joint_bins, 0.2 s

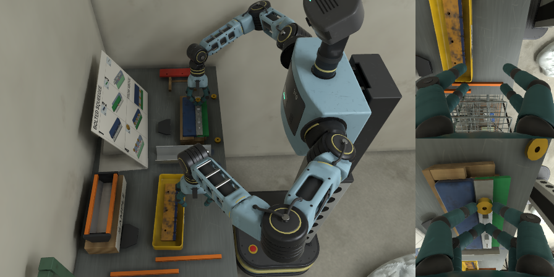R joints 37 75 -56 109 -95 69 30, 405 -306 67, 1 25 -97, -100 3 0, 19, tips 18 -18 130, 19 17 130, -19 6 126, -19 -6 127. L joints 107 57 -114 117 -87 77 -122, 424 216 175, 0 0 -100, -100 -1 0, 54, tips 19 35 131, 19 -35 131, -19 -35 130, -19 34 131. Torso joints 787. Base. Camera 412 704 1125, -3 -61 -80, -100 4 1

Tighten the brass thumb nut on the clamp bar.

128 128 128 128 128 128 128 8 128 131 127 128 124 126 128 125 126 128 132 126 128 128 128 128 128 128 128 124 128 128 128 128 128 128 128 128 128 128 128 128 128 128 128 128
